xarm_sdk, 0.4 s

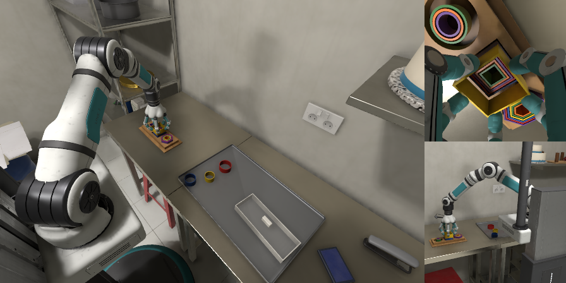R 501 461 870, 0 0 -100, 3 -100 0, 63, tips 0 -40 147, 35 -12 146, 23 32 146, -23 32 146, -37 -12 146. Base. Camera 140 -377 1595, 49 54 -69, 76 -65 3
arm.set_servo_cartesian([501.3, 460.5, 869.9, -179.7, -0.1, 1.9])
arm.set_gripper_position(339)
arm.move_thumb(0.0, -39.9, 146.5)
arm.move_index(35.4, -11.8, 145.8)
arm.move_middle(23.2, 31.8, 146.2)
arm.move_ring(-23.0, 31.8, 146.3)
arm.move_little(-36.9, -12.5, 146.1)
base.move(0.0, 0.0, 0.0)

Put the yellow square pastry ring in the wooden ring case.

arm.set_servo_cartesian([501.1, 460.6, 862.7, -179.7, -0.1, 1.9])
arm.set_gripper_position(260)
arm.move_thumb(0.0, -33.2, 144.6)
arm.move_index(30.4, -10.8, 144.6)
arm.move_middle(22.1, 26.8, 145.2)
arm.move_ring(-21.6, 25.3, 145.1)
arm.move_little(-30.1, -11.1, 144.2)
